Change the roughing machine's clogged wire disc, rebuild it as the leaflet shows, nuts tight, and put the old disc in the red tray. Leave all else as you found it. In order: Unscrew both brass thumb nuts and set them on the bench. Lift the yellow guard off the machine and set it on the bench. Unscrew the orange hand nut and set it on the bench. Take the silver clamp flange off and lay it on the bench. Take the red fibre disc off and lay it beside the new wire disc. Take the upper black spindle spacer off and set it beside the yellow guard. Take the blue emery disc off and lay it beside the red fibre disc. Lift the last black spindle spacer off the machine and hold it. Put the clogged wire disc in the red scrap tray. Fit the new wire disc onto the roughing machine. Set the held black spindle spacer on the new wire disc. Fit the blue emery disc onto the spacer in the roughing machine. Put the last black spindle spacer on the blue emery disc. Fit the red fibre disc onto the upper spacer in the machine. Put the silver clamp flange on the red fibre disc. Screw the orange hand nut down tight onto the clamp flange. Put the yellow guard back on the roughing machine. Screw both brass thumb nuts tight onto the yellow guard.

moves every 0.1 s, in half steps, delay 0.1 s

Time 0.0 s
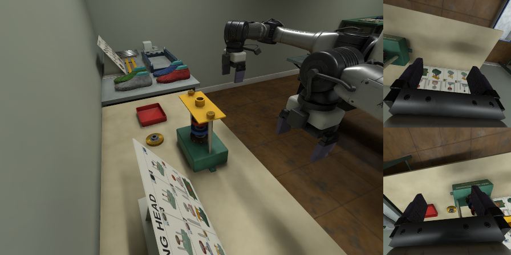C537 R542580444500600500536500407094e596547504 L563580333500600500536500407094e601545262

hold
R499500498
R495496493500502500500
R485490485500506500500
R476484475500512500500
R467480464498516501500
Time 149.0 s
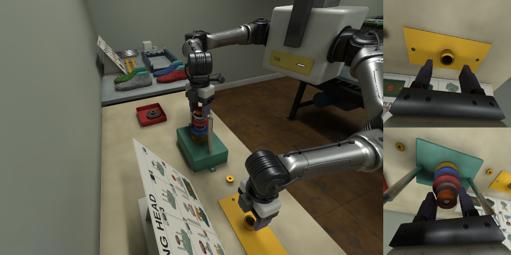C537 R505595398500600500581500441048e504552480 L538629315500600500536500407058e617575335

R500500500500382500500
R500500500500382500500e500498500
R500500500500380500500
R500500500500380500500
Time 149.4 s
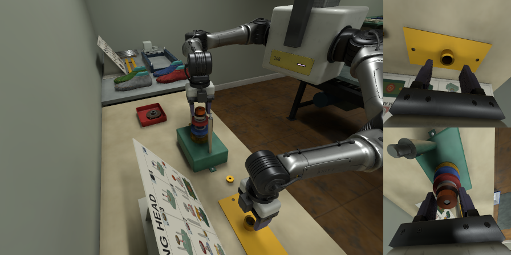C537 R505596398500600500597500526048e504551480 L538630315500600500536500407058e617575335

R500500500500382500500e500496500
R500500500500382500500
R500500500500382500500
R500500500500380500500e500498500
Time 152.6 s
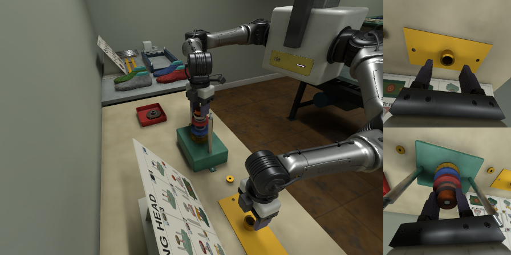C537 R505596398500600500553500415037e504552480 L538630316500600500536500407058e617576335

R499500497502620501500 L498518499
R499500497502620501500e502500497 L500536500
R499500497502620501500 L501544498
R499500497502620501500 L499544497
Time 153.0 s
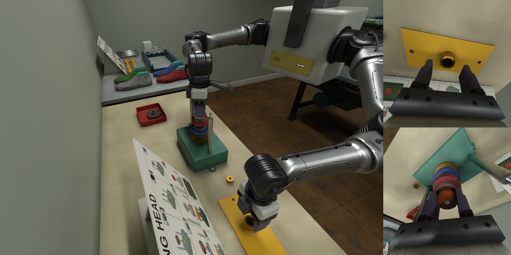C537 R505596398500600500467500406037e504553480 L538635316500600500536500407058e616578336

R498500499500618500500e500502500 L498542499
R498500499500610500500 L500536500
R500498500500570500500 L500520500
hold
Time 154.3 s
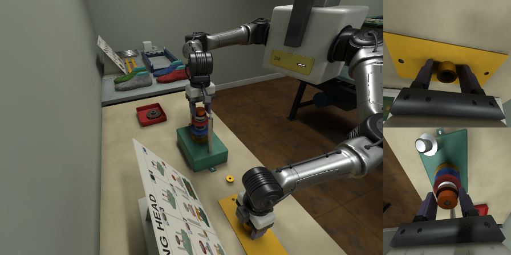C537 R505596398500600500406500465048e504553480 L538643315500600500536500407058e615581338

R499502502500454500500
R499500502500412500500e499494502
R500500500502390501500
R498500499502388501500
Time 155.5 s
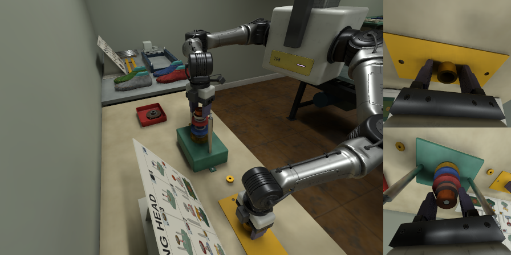C537 R505596398500600500580500440048e504551479 L538643315500600500536500407058e615582338

R500500500500386500500e500498500
R501500498500386500500
R500500500500388500500
R500502500500396500460e499494502
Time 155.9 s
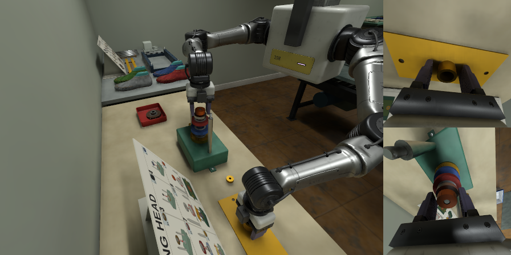C537 R505596398500600500595500531048e504551479 L538643315500600500536500407058e615581338

R500500500500434500460
R500498500500476500460
hold
hold
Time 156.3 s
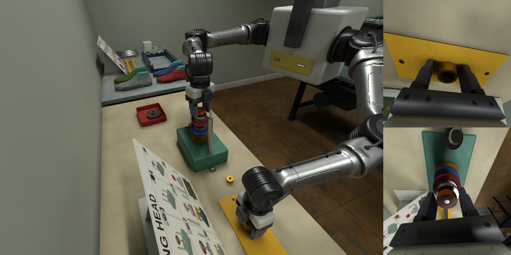C537 R505596398500600500582500558044e504550480 L538643315500600500536500407058e615582338

R500500500500502500460
hold
hold
R500500500500508500500
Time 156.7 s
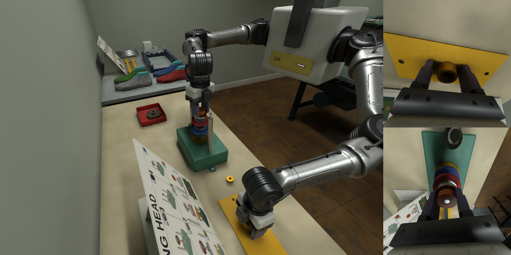C537 R505596398500600500582500557036e504550480 L538643315500600500536500407058e615582338

R500500500500550500500
R499502502500594500500
R500502500500614500500
R500502500500618500500e500498500
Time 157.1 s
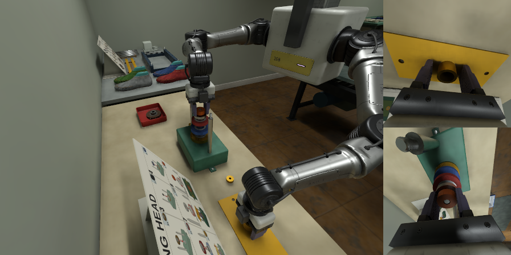C537 R505596398500600500600500503036e504552480 L538643315500600500536500407058e615582338

R500502500500618500500
R502502501500618500500
R502502501500620500500
R502502501500620500500e500504500
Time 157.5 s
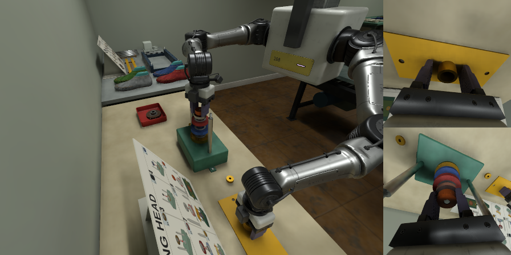C537 R505596398500600500564500423036e504552480 L538643315500600500536500407058e615582338

R503500499500618500500
R503500499500618500500e500498500
R503500499500620500500
R504500498500620500500
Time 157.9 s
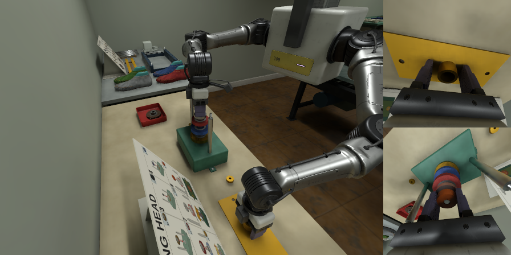C537 R505596398500600500483500401037e504552480 L538643316500600500536500407058e615582338

R504502498500624500500
R499502497500616500500e501500498
R498500499500574500500
hold
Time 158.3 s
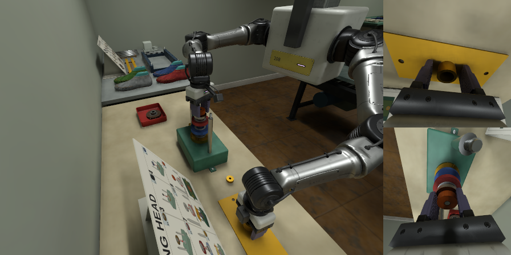C537 R505596398500600500423500436038e504553480 L538643315500600500536500407058e615581338

R500500500500508500500
hold
R500500500500504500519 L500500500500500500460
L500500500500500500460
L500500500500500500460
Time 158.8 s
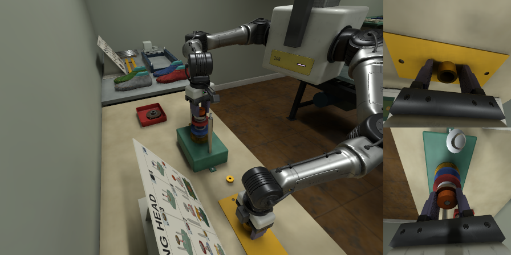C537 R505596398500600500419500441037e504553480 L538643315500600500536500407058e615581338

hold
L500500500500500500460
L500500500500500500460
L500500500500500500464
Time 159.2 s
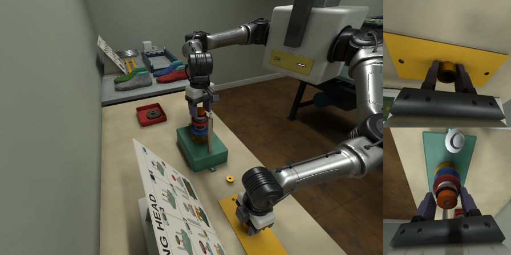C537 R505596398500600500419500442056e504553480 L538643315500600500536500407036e615581338

hold
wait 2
R501472503500488500500 L499472502
R503446507500470500489 L500442504
R508446521500440500500 L497416505
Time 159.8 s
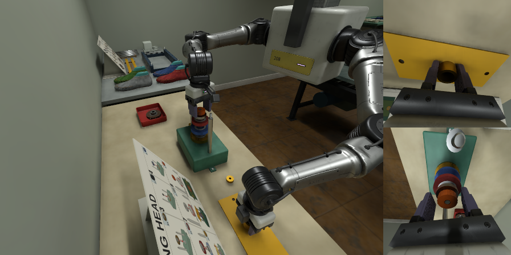C537 R505594398500600500421500439056e504552480 L538642316500600500536500407036e616581338

R516462540500412500500 L495406509
R518476555500398500500e481486550 L496402518e503480490
R517486560500396500500e481490554 L496402526e504460486
R512498561501396498500e483500555 L493404531e499448486
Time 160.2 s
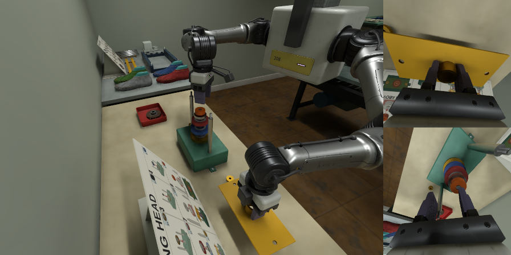C537 R508585406500600500468500405045e501547487 L538622318500600500536500407036e618575335

R509506559501396498500e485508556 L489402533
R504516559500396500500e486512557 L487408544
R499524560502396501500e489514557 L484412553
R493532557503396499500e492520551 L481418561
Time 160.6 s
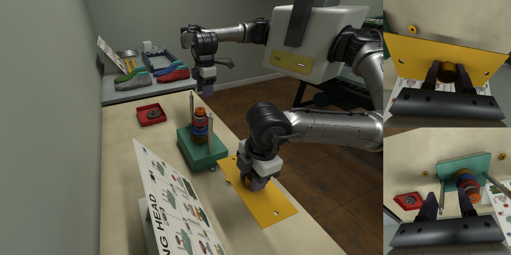C537 R510586421500600499553500415045e497549503 L536600327500600500536500407036e616563333

R490536550501396498500e494520552 L477422565
R486542543500396500500e497520547 L473430570e466458510
R483546539500396500500e497520543 L473436575e468444511
R484548535500396500500e499520539 L471444578e463444515
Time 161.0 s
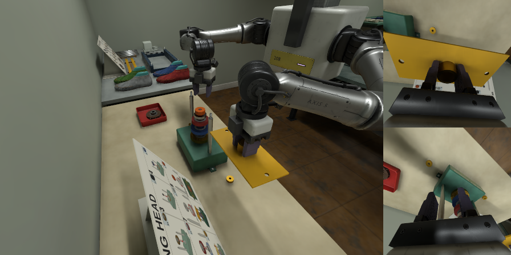C537 R508595432500600500597500478045e496554513 L530583342500600500536500407036e609554335

R480550532500396500500e500518535 L466452582e456450518
R478552529500396500500 L463462588e456454527
R477554526500396500500 L461470591e446468535
R478554521500394500500 L460480593e443484540
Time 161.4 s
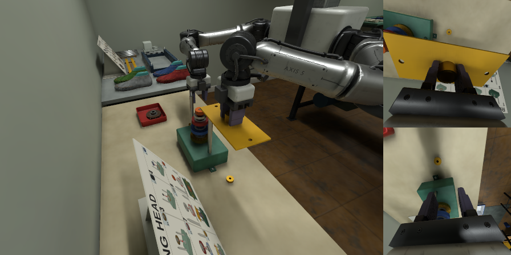C537 R504605438500600500590500544045e496557519 L524575358500600500536500407036e602546339

R477556519500394500500 L458492592e443494543
R476554516500396500500 L457500591e440498548
R476556513500396500500 L456510588e444502550
R479558511499396502500 L458514584e447506552
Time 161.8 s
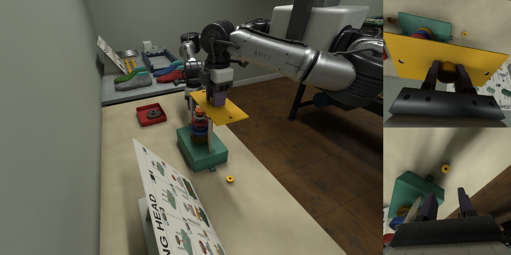C537 R499617442500600500532500595045e496561523 L515573378500600500536500407036e589544348

R481556507499400502500 L461516575e454502549
R485548505500418500500 L468518560e462506543
R492534502500438500500 L475516545e473506533
R497520501500466500500 L487510525
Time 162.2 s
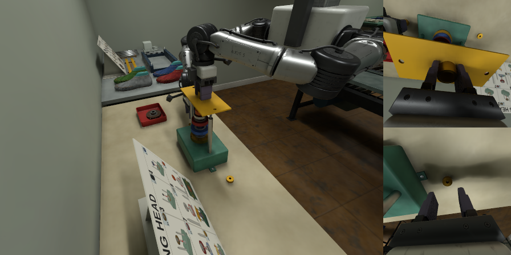C537 R495630444500600500457500590045e497565523 L506578396500600500536500407036e577546360

hold
hold
hold
R500498500500500500500
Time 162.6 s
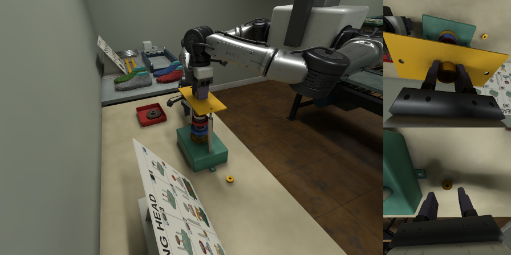C537 R495631444500600500448500585045e497565523 L505578398500600500536500407036e577546361

hold
L498504499
L498514499
L500522500
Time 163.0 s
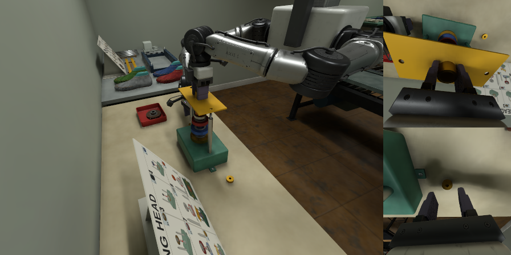C537 R495631444500600500448500585045e497565523 L505578398500600500536500407036e577546361

L500524500
L498522499
L497520501
L500516500
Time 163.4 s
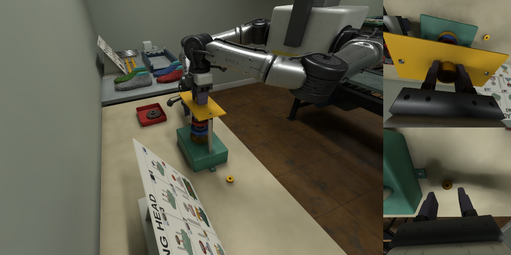C537 R495631444500600500448500585045e497565523 L505584398500600500536500407036e577549361

hold
L500500500
hold
hold
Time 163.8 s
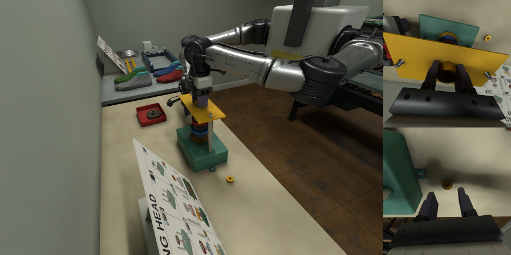C537 R495631444500600500448500585045e497565523 L505586398500600500536500407036e577550361

L500500500500500500522
hold
hold
hold
hold
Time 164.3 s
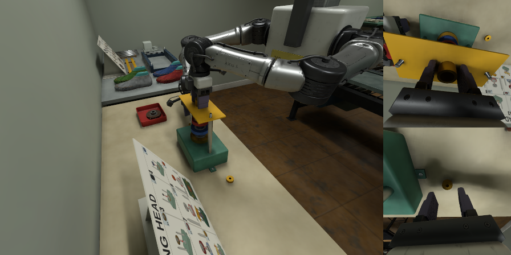C537 R495631444500600500448500585045e497565523 L505586398500600500536500407057e577550361

hold
L501486498
L502458497500498500500
L512440480500498500487
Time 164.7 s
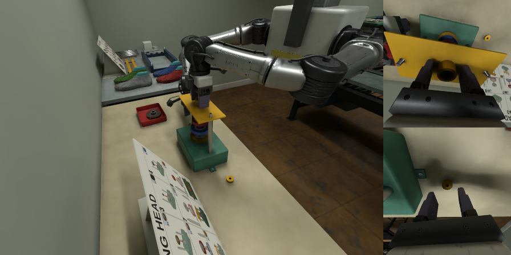C537 R495631444500600500448500585045e497565523 L505582398500600500537500407058e577548361

L531436449500496500500
L551452416500494500500
L563478396500492500500e573490427
L566516392500492500500e582506426
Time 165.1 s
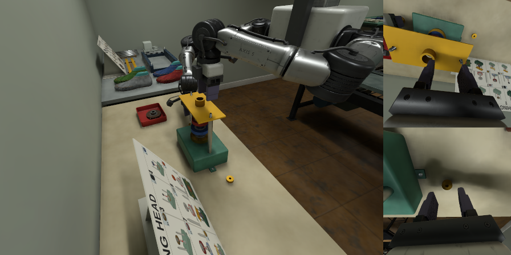C537 R494631444500600500448500585045e497565523 L513572385499600500539500408046e583544353

L560552401500494500500
L552584419501494498500
L540606435499492497500
L530620450498492499500
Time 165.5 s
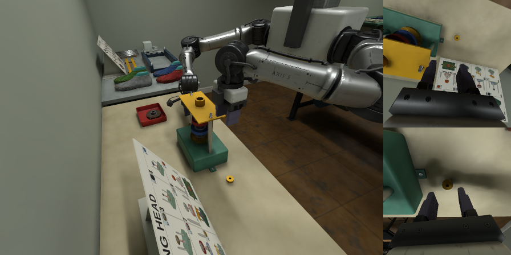C537 R495631444500600500448500585045e497565523 L526589363500600500545500411045e603553338

L523628462500494500500
L516630474500494500500e526558495
L510632483500492500500e515552502
L506616490500492500500
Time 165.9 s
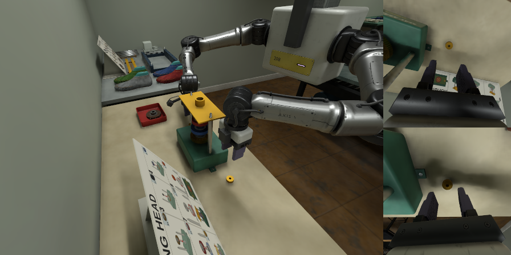C537 R495631444500600500448500585045e497565523 L530613357500600500549500413045e608563336

L503594495
L501558498499498502500
L500526500
hold
